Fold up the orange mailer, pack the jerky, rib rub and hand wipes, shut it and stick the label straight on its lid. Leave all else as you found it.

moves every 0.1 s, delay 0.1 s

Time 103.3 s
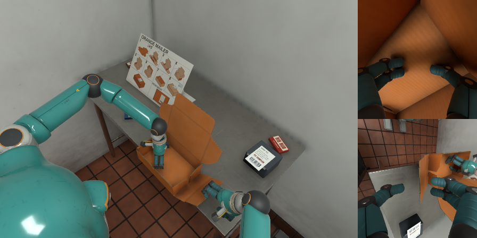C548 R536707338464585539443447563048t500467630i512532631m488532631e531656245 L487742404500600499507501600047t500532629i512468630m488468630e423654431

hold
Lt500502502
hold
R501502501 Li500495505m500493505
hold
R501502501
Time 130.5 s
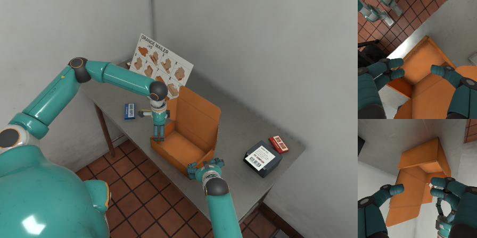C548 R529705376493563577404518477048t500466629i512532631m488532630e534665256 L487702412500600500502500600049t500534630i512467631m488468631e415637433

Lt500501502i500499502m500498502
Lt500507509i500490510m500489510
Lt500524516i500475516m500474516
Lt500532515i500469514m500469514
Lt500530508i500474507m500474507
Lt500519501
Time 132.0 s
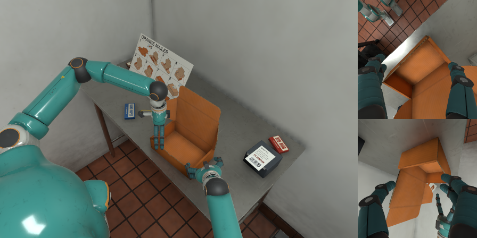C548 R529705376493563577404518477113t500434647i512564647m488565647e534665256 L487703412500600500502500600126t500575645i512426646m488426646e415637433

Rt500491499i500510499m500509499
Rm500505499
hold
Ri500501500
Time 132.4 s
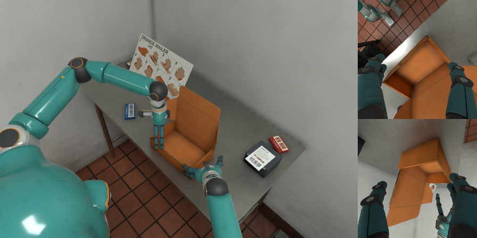C548 R529705376493563577404518477126t500425646i512574646m488573646e534665256 L487703412500600500502500600126t500575645i512426646m488426646e415637433

R501498494498501500500t500509500i500491500m500491500 L493500503500499500500t500491500i500509500m500509500
R504495484496504501500t500512500i500487500m500487500 L483501509500497499500t500488500i500513500m500513500
R508491471493508502500t500511500i500488500m500488500 L469501516500494499500t500489500i500512500m500512500e466496514
R512488457489511504500t500508500i500489500m500489500 L455502522501491498500t500491500i500511500m500511500e453493516
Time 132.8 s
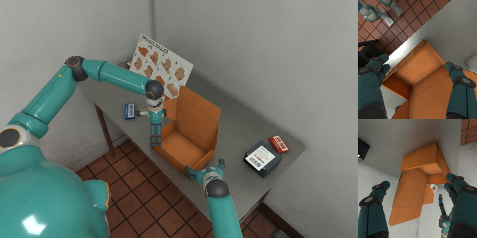C548 R531703369497568573403515482109t500436646i512562647m488562647e533660251 L480703416501600500497500600109t500564646i512438647m488438647e407637437

R514484449487513505500t500507500i500489500m500488500 L447502526501490498500t500493500i500512500m500512500e443495516
R515484446486513505500t500506500i500489500m500488500 L445503528500489499500t500494500i500512500m500512500e440499513
R515484446486513505500t500506499i500491500m500496500 L445503528500489499500t500494500i500505500m500505500e440498507
R516484446486513505500t500507499i500496500m500495500 L445503528501490498500t500493500i500505500m500505500
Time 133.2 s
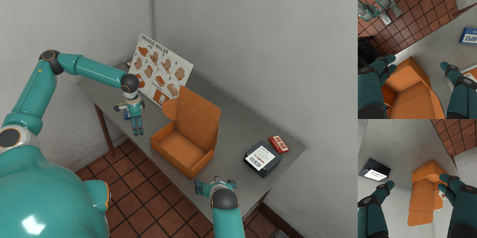C548 R538697345505581558400506500089t500444646i512550647m488550647e526647237 L456704428504600502481499598089t500556646i512450647m488450647e381635442

R516484447486514505500t500507500i500497500m500497500 L446503527501490498500t500493500
R516485446486514505500t500499500i500497500 L446503527501489499500t500501500
R516484446486514505500t500507501i500489500m500490500 L446502528501489499500t500493500i500510500m500510500
R516484447486513505500t500503500i500499500m500499500 L446503528501490499500t500497499i500501500m500501500
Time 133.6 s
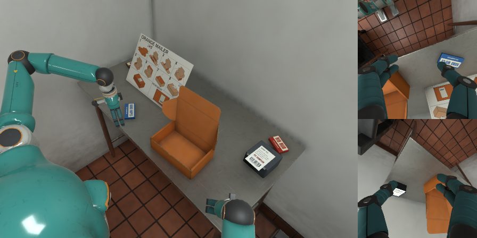C548 R545690321509592539402501520081t500448646i512546647m488546647e517637228 L432705441507600504465498594081t500552646i512454647m488454647e354635438

R516484447485513506500t500508500i500495500m500495500 L446503528501490499500t500495500i500503500m500503500
R516484446485514506500t500501500i500504500m500504500 L446503528501490498500t500500499i500496500m500496500
R515487453487512504500t500499500 L446502528501489498500
R511490464490509503500 L446502528501489499500
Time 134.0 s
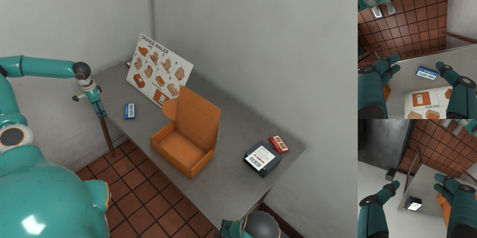C548 R552684299507598518408500538075t500453646i512545647m488545647e511632223 L408706453509599507451499587077t500548645i512454647m488454647e332635427

R507494478494506502500 L446503527501490499500
L446503528501490498500e470501473
R501500499 L446503528501489498500e475503475
L446502528501489498500e480502478
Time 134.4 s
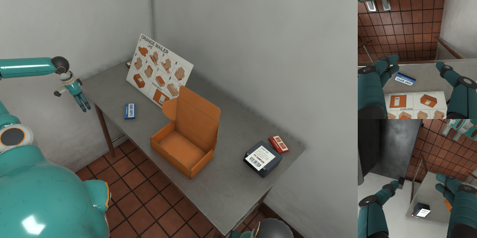C548 R554682293506599513410500543077t500452646i512546647m488547647e510632223 L385707466511599509438499578078t500548645i512453647m488453647e319635416

L445503528501489499500
L446502528501489499500
L453503524501491499500
L464502519501493499500
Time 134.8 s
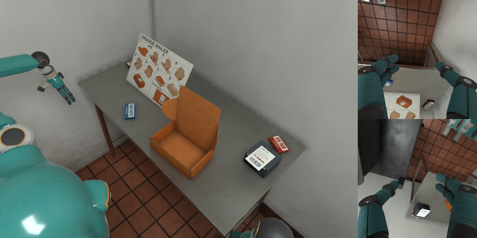C548 R554682293506599513410500543077t500452646i512546647m488547647e510632223 L362709477511599512426500567078t500548645i512453647m488453647e314635409

L478501512501496500500
L491500505501498500500
L498500500
hold
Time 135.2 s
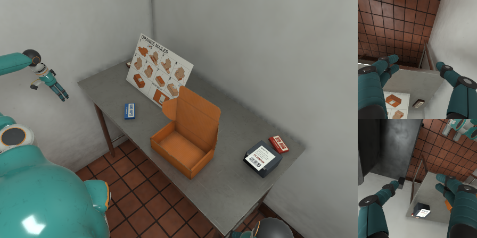C548 R554682293506599513410500543077t500452646i512546647m488547647e510632223 L356709480512598513423500564078t500548645i512453647m488453647e313635408

hold
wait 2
R500499500 L501498500
hold
hold
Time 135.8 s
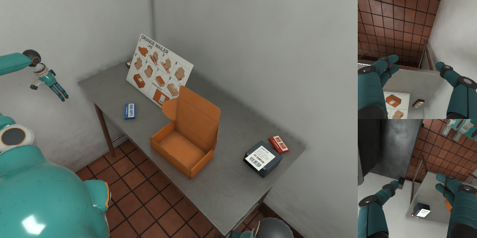C548 R554682293507599513410500543077t500452646i512546647m488547647e510632223 L356708480511598513424500564078t500548645i512453647m488453647e313635408

hold
B500501499
B501504497
R500500500 B503508493
B504513490
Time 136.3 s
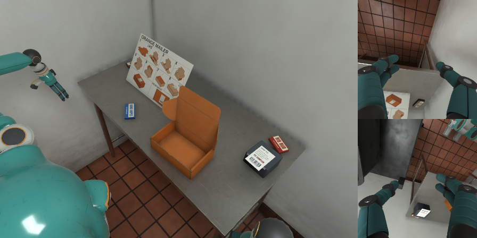C548 R553682293507599513410500544077t500452646i512546647m488547647e509632223 L356708481511598514424500565078t500548645i512453647m488453647e313635410

B505517486
B506521483
B507524480
B509527477
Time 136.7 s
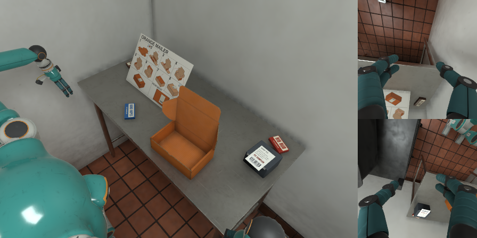C548 R549682294507599512412500548077t500452646i512546647m488547647e500632227 L361708491512598513427500568078t500548645i512453647m488453647e315635423

B510530475
B510532474
B511535472
B511536470
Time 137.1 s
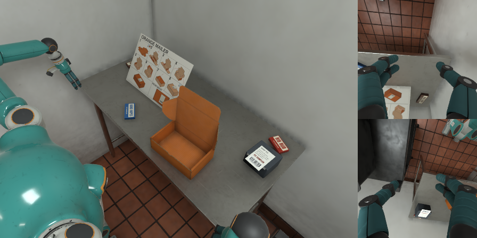C548 R541682296508599512416500554077t500452646i512546647m488547647e487632233 L369708508513598512433500574078t500548645i512453647m488453647e318635444

B511536469
B512537469
B512537470
B512537470
